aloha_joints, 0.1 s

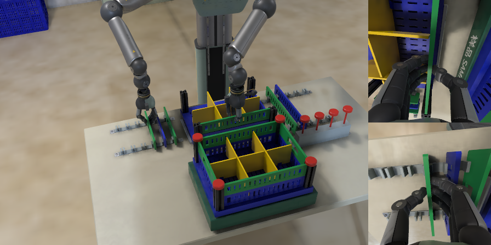R joints 84 61 -123 92 -52 -4 21, 458 -431 61, -1 0 -100, -15 99 0, 5, tips 0 -13 146, 23 10 147, 0 10 147, -23 10 147. L joints 90 -13 -131 43 -60 32 -18, 615 -29 148, -6 0 -100, 99 14 -6, 2, tips 0 11 144, 23 -9 146, 0 -8 146, -23 -8 146. Torso joints 872. Base. Camera 1978 -348 1314, -76 5 -65, 11 99 -6
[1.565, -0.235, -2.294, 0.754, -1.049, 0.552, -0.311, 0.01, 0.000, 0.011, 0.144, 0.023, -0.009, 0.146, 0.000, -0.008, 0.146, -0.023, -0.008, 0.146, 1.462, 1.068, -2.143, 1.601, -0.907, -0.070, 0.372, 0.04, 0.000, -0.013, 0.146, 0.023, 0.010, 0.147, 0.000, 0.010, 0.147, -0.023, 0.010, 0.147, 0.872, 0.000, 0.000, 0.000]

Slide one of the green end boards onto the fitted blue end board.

[1.566, -0.233, -2.292, 0.759, -1.049, 0.548, -0.310, 0.00, 0.000, -0.015, 0.129, 0.023, 0.008, 0.137, 0.000, 0.008, 0.138, -0.023, 0.007, 0.139, 1.462, 1.068, -2.144, 1.600, -0.906, -0.070, 0.372, 0.00, 0.000, -0.008, 0.143, 0.023, 0.007, 0.146, 0.000, 0.005, 0.146, -0.023, 0.006, 0.145, 0.872, 0.000, 0.000, 0.000]
